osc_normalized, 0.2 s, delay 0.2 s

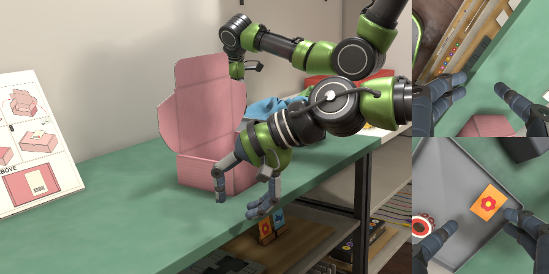R 620 -328 912, -2 0 -100, -59 81 1, 63, tips 0 -40 145, 12 39 146, -12 39 146. L 335 241 878, 47 -3 -88, 83 37 42, 38, tips 0 28 146, 12 -27 147, -12 -27 146. Base. Camera -4 892 1189, 50 -83 -26, -86 -50 -6

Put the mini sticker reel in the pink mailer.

[0.184, -0.210, -0.026, 0.012, 0.000, -0.077, -0.15, 0.000, 0.000, 0.000, 0.000, 0.000, 0.000, 0.000, 0.000, 0.000, 0.000, 0.000, 0.000, 0.000, 0.000, 0.000, 0.40, 0.000, 0.000, 0.000, 0.000, 0.000, 0.000, 0.000, 0.000, 0.000, 0.000, 0.000, 0.000]
